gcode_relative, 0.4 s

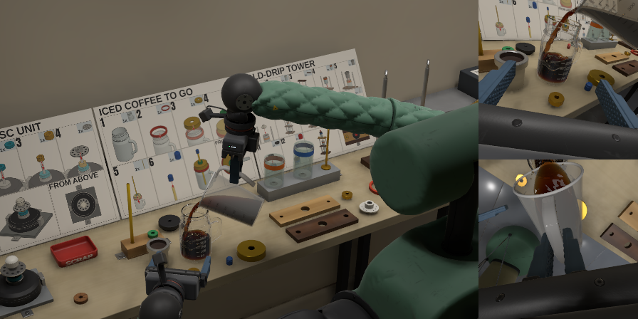R 777 -54 1042, 5 4 -100, 71 -70 0, 14. L 744 104 884, 77 -63 -8, -63 -77 0, 103. Base. Camera -573 736 1979, 75 -44 -50, -51 -86 1

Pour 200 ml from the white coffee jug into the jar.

T1 G91 G1 X0.4 Y-1.2 Z0.9 A0.0 B0.0 C0.0 S0.0
T2 G91 G1 X-0.1 Y-0.4 Z0.1
